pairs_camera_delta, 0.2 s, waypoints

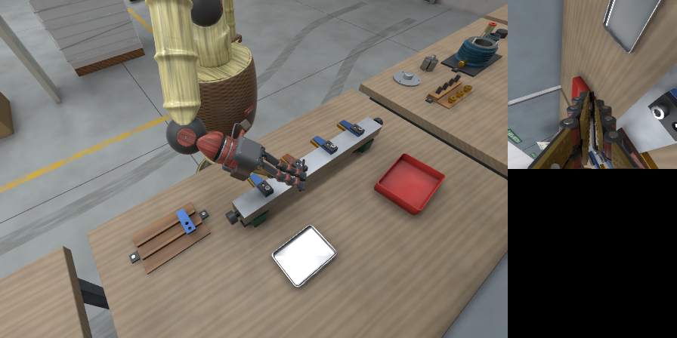R 105 29 580, 88 36 32, -45 34 83, 5. Base. Camera 1501, -3 -60 -80

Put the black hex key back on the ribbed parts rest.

position x=+0 y=-4 z=-2 rotation rx=-3.6 ry=-0.5 rz=+0.5 grip=-5
